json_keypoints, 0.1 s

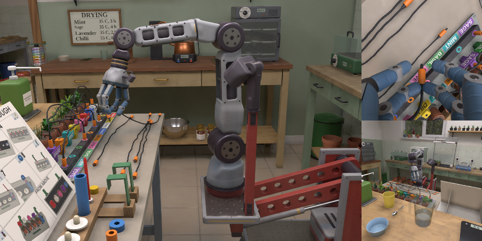R 721 153 949, 21 27 -94, 61 72 34, 30, tips 18 -23 146, 18 23 147, -18 9 144, -18 -9 144. Base. Camera 437 1382 1295, 3 -95 -30, -100 -2 -2
{"arm": {"points": [695.9, 121.4, 1062.0, 705.6, 135.5, 940.7, 735.9, 171.2, 957.5], "thumb": [18.4, -22.6, 146.5], "index": [18.4, 23.1, 146.7], "middle": [-18.4, 8.7, 143.8], "ring": [-18.4, -9.1, 143.9]}, "base": [0.0, 0.0, 0.000]}

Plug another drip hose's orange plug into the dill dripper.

{"arm": {"points": [723.0, 101.7, 1064.7, 753.2, 98.8, 945.9, 773.7, 141.5, 960.5], "thumb": [18.4, -22.4, 146.4], "index": [18.4, 23.2, 146.7], "middle": [-18.4, -4.6, 137.2], "ring": [-19.4, 3.9, 137.9]}, "base": [-0.1, 0.2, 0.000]}
